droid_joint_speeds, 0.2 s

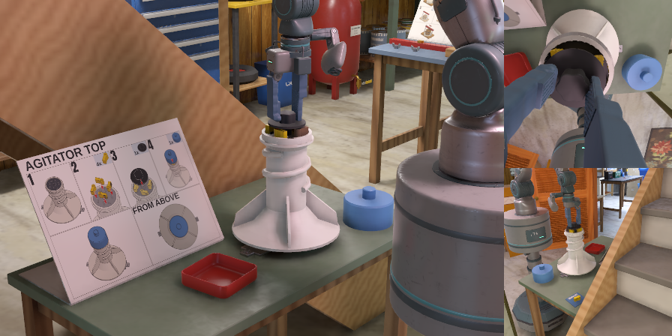R joints -11 25 116 0 39 -163, 501 94 294, 0 0 -100, -10 -100 0, 40. Torso joints 255. Base. Camera -925 1053 778, 81 -48 -34, -51 -86 0

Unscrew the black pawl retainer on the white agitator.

[0.00, -0.04, 0.08, 0.04, -0.02, 1.39, 0.49, 0.000, 0.000, 0.000, 0.00]
